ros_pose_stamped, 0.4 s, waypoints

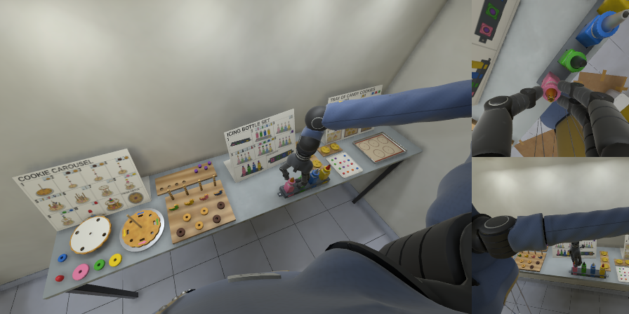R 536 -411 121, 0 1 -100, -76 -64 -1, 25, tips 0 -25 176, 15 22 177, -15 23 178. Base. Head -15 50. Camera 137 -20 883, 61 -16 -77, -26 -97 0
pose: {position: {x: 0.5365, y: -0.4110, z: 0.1205}, orientation: {x: -0.907, y: 0.421, z: 0.001, w: 0.004}}
gripper: {position: 0.0247}
thumb: {thumb_x: 0.0000, thumb_y: -0.0246, thumb_z: 0.1765}
index: {index_x: 0.0152, index_y: 0.0219, index_z: 0.1773}
middle: {middle_x: -0.0152, middle_y: 0.0233, middle_z: 0.1784}
base: {forward: 0.0000, left: 0.0000, turn_left: 0.000}
head: {pan: -0.260, tilt: 0.874}

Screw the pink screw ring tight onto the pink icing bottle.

pose: {position: {x: 0.5373, y: -0.4140, z: 0.1208}, orientation: {x: -0.678, y: 0.735, z: 0.002, w: 0.004}}
gripper: {position: 0.0104}
thumb: {thumb_x: 0.0000, thumb_y: -0.0118, thumb_z: 0.1720}
index: {index_x: 0.0152, index_y: 0.0145, index_z: 0.1750}
middle: {middle_x: -0.0152, middle_y: 0.0135, middle_z: 0.1757}
base: {forward: 0.0001, left: 0.0000, turn_left: 0.000}
head: {pan: -0.257, tilt: 0.874}
